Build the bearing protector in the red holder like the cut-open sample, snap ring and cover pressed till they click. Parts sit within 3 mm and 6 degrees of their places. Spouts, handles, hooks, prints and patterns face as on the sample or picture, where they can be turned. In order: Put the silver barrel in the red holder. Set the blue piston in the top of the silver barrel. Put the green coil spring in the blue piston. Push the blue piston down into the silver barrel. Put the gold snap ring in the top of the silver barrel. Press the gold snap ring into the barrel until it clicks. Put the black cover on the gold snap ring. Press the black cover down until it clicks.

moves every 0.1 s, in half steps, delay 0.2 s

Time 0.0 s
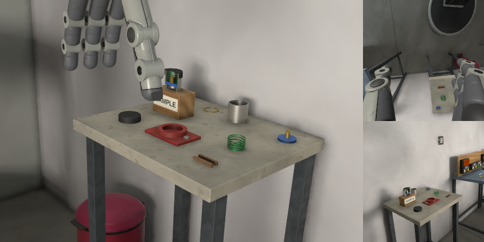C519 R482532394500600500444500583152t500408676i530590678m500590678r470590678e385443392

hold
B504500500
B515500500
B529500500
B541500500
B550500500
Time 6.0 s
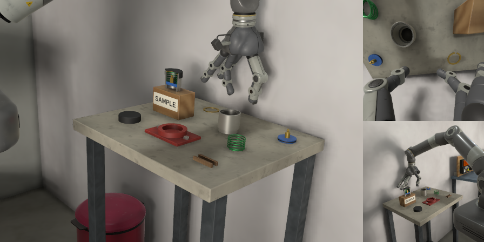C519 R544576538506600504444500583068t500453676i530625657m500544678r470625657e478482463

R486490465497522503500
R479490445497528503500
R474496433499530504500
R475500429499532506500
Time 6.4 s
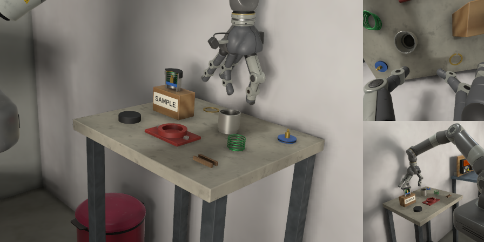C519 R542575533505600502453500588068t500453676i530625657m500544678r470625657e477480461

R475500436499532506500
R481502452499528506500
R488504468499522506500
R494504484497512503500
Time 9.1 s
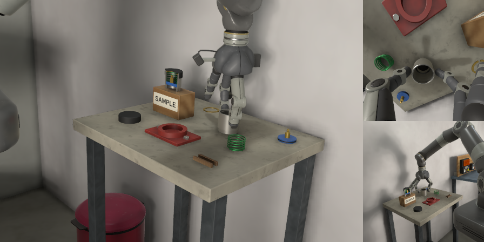C519 R535585516500600500483500599058t500458676i530625657m500539678r470625657e474473451

Rt500501500m500499500
Rt500503499i500498502m500494499r500498502
Rt500507498i500494505m500489497r500494505
Rt500509498i500493506m500486497r500493506
Ri500493506r500493506
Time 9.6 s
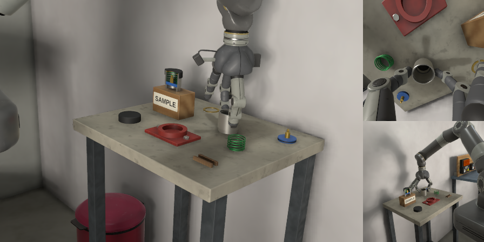C519 R535585516500600500483500599052t500461676i530624657m500536678r470624657e474473451

Rt500509498i500492506m500486497r500492506
Ri500492506r500492506
Ri500492506r500492506
R500496500i500492505r500492505
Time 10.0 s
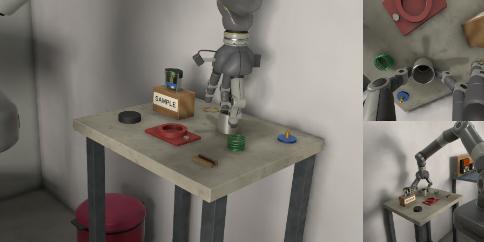C519 R535585516500600500483500599050t500462676i530615665m500535678r470615665e474473451

R500478500500498500500
R498456500500494500500e490486489
R492432498500490500500i500495502r500495502
R487416495500486500500i500494503r500494503
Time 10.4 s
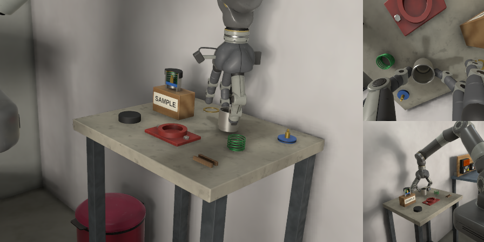C519 R535582516500600500482500598050t500462676i530605671m500535678r470605671e474473451

R473416491500484500500i500494503r500494503
R456428485500484500500i500494503r500494503
R442446477500484502500
R430464474500484502500
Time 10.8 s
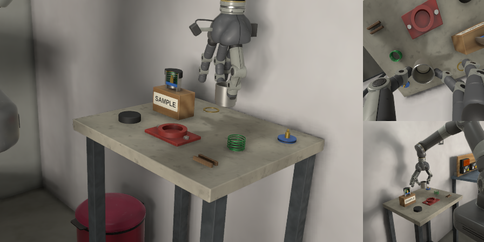C519 R530565514501600500471500596050t500462676i530599674m500535678r470599674e467465447

R419486471500484502500
R413502467500484500500
R419522469500484500500e450470477
R432540474500484502500
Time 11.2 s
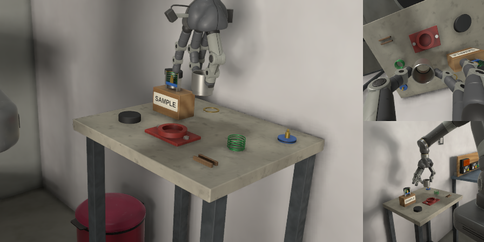C519 R514559508500600500459500591050t500462676i530596676m500535678r470596676e454454441

R453558484500484502500
R470566490500484502500
R485556494500488502500
R497538497500492500500
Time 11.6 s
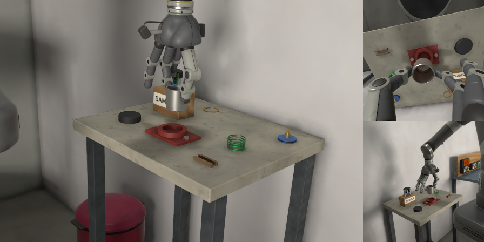C519 R500570504500600500448500585050t500462676i530596676m500535678r470596676e446449438

R498516500500496500500
R498504500
hold
hold
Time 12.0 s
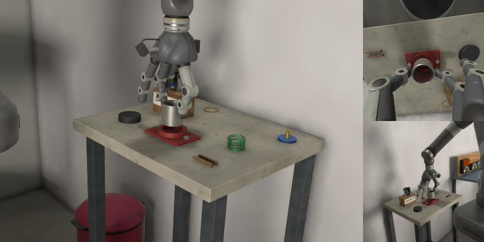C519 R499577503500600500443500583050t500462676i530596676m500535678r470596676e451452438

hold
R500500500
R501504502
R501508502
R502508500
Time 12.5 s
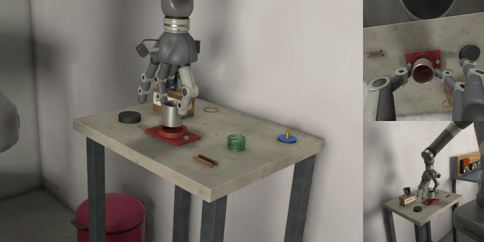C519 R499578503500600500444500583050t500462676i530596676m500535678r470596676e451452438

R500508500
R500508500
R500508500
R500508500
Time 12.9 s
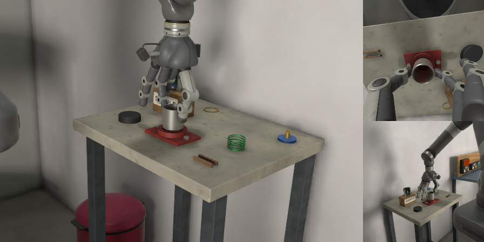C519 R499580503500600500444500583050t500462676i530596676m500535678r470596676e452453438

R500510500
R500510500
R500506500
hold
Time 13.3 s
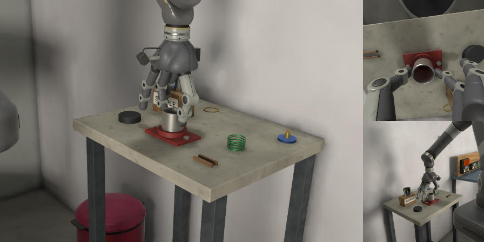C519 R500582503500600500444500583050t500462676i530596676m500535678r470596676e454454439

hold
R500500500t500505500i500499500m500493499r500499500
Rt500499500i500499500m500499500r500499500
Rt500498500i500501500m500501500r500501500
Rt500497500i500501500m500503500r500501500
Rt500497500m500504500
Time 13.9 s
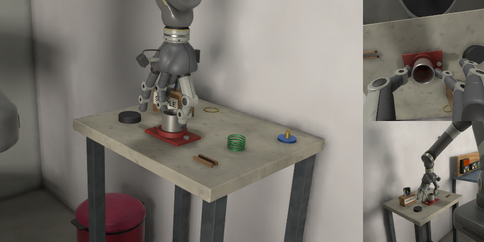C519 R499583503500600500444500583052t500461676i530595676m500536678r470595676e454454439

Rt500496500i500508496m500505500r500508496
Rt500497500i500517490r500517490
Ri500520487r500520487
Ri500516489r500516489
Ri500513490r500513490
